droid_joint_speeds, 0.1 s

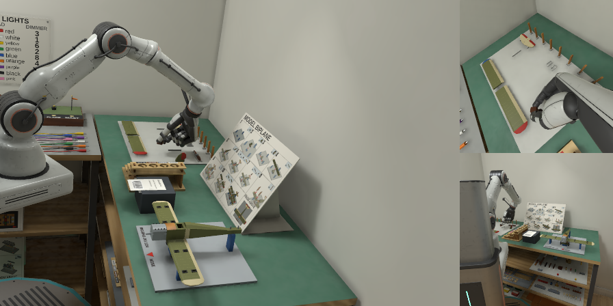R joints 15 43 79 12 77 -42, 656 3 76, -53 51 -68, 83 15 -54, 0, tips 17 58 176, 23 88 177, 9 64 89, -14 61 80, -31 59 72. Torso joints 485. Base. Camera -599 -1291 793, 74 56 -38, 64 -75 16

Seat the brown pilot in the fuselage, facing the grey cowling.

[-0.26, 0.24, -0.56, -0.91, 0.53, 0.31, 1.00, 0.000, 0.000, 0.000, 0.000, 0.000, 0.000, 0.000, 0.000, 0.000, 0.000, 0.000, 0.000, 0.000, 0.000, 0.000, 0.000, 0.000, 0.000, 0.00]
